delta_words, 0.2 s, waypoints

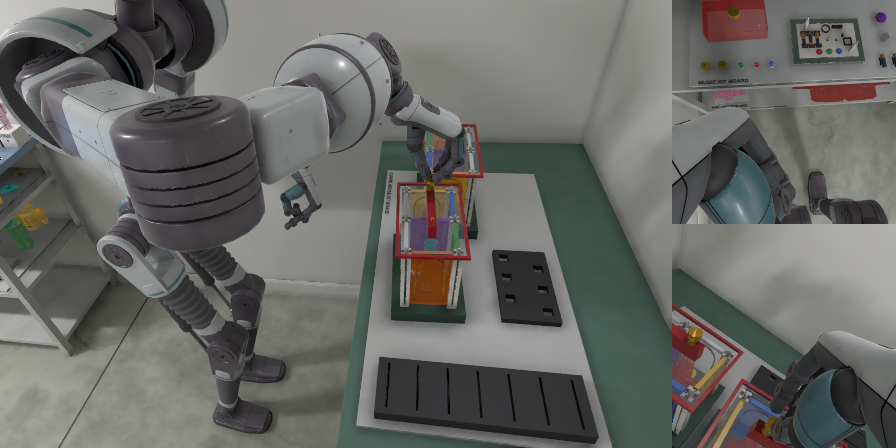R 151 523 751, 1 100 0, 99 -1 -10, 2, tips 22 47 153, 34 71 154, 9 68 155. L -203 858 1010, -63 66 -41, -71 -71 -4, 0, tips 30 -55 100, 26 -60 154, 8 -54 93. Base. Camera 1635, -5 65 76, 100 7 0

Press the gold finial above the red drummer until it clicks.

R down 1 close 2t500505500i500495500m500497500 L right 0t500500500i500501500m500500500 B500500500
